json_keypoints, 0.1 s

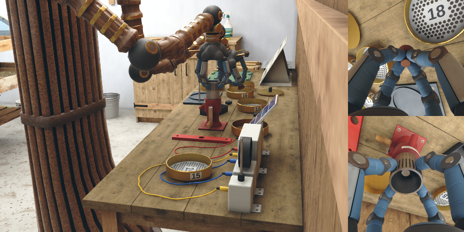R 431 317 190, 0 0 -100, 13 99 0, 52, tips 0 -35 177, 36 -1 178, 1 36 178, -36 0 177. L 416 674 127, 27 34 -90, 60 -79 -12, 11, tips 0 15 178, 15 0 178, 0 -15 179, -15 0 178. Camera 1098 -1181 555, -48 83 -29, 87 49 -4
{"right": {"points": [431.7, 316.8, 310.0, 426.7, 281.5, 189.9, 436.1, 352.6, 190.0], "thumb": [0.0, -35.4, 177.1], "index": [35.8, -0.9, 177.6], "middle": [0.6, 35.9, 177.8], "ring": [-35.5, -0.3, 177.2]}, "left": {"points": [383.1, 632.8, 235.3, 424.9, 661.9, 125.5, 406.4, 686.2, 129.2], "thumb": [0.0, 15.0, 178.4], "index": [15.3, -0.2, 178.5], "middle": [-0.2, -15.4, 178.9], "ring": [-15.2, 0.4, 177.9]}}

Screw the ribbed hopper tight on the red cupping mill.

{"right": {"points": [432.6, 317.9, 311.1, 416.7, 294.3, 191.1, 447.9, 342.2, 191.1], "thumb": [0.0, -18.2, 168.7], "index": [8.0, 1.9, 163.6], "middle": [0.0, 7.9, 163.5], "ring": [-9.7, -0.2, 163.8]}, "left": {"points": [383.1, 632.7, 235.5, 421.9, 665.8, 126.4, 409.6, 682.1, 128.9], "thumb": [2.0, -6.0, 165.3], "index": [-15.1, 2.0, 157.5], "middle": [1.0, 13.6, 159.9], "ring": [11.9, -0.6, 159.8]}}
